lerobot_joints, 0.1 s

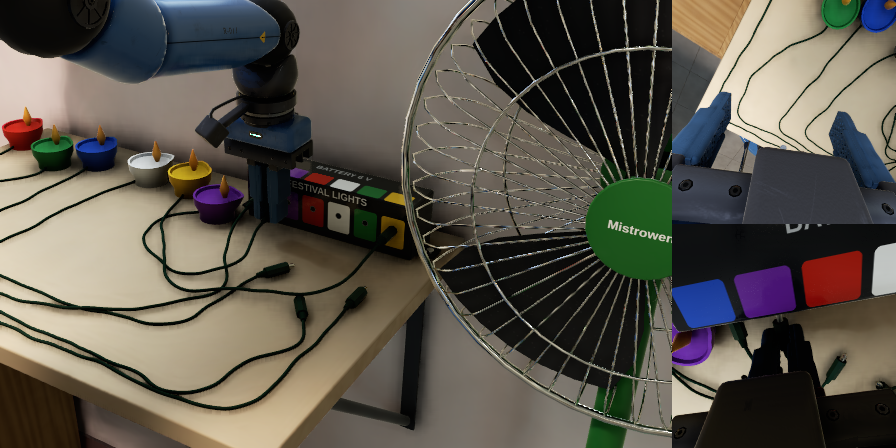R joints 23 13 66 0 -77 1, 475 -387 45, 3 -1 -100, -41 -91 0, 12. L joints -20 28 77 0 -105 20, 569 41 228, 0 0 -100, 0 -100 0, 94. Torso joints 805. Base. Camera -432 -538 505, 88 7 -46, 9 -100 2
{"right_j1.pos": 23.4, "right_j2.pos": 13.0, "right_j3.pos": 66.1, "right_j4.pos": 0.0, "right_j5.pos": -77.2, "right_j6.pos": 0.8, "right_grip.pos": 13, "left_j1.pos": -19.6, "left_j2.pos": 27.9, "left_j3.pos": 76.9, "left_j4.pos": 0.0, "left_j5.pos": -104.8, "left_j6.pos": 19.8, "left_grip.pos": 100, "t1.pos": 805.4, "forward.pos": 0.0, "left.pos": 0.0, "turn_left.pos": 0.0}

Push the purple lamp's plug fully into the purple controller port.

{"right_j1.pos": 23.4, "right_j2.pos": 13.7, "right_j3.pos": 65.1, "right_j4.pos": 0.0, "right_j5.pos": -76.9, "right_j6.pos": 0.9, "right_grip.pos": 0, "left_j1.pos": -19.6, "left_j2.pos": 28.0, "left_j3.pos": 76.8, "left_j4.pos": 0.0, "left_j5.pos": -104.7, "left_j6.pos": 19.8, "left_grip.pos": 100, "t1.pos": 805.4, "forward.pos": 0.2, "left.pos": -0.1, "turn_left.pos": 0.0}
